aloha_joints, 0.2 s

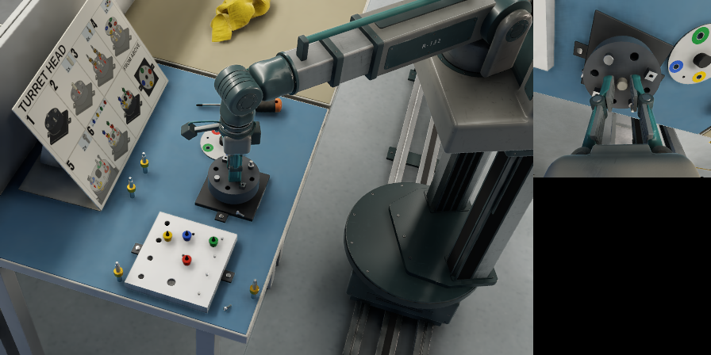R joints -22 89 62 62 0 -89 22, 594 215 874, 0 0 -100, 0 -100 0, 22. Torso joints 622. Camera 724 1187 2065, -13 -62 -78, -99 12 7
[-0.377, 1.553, 0.062, 0.062, 0.000, -1.554, 0.377, 0.23, 0.622]

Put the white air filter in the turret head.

[-0.375, 1.572, 0.063, 0.063, 0.000, -1.573, 0.375, 0.35, 0.622]
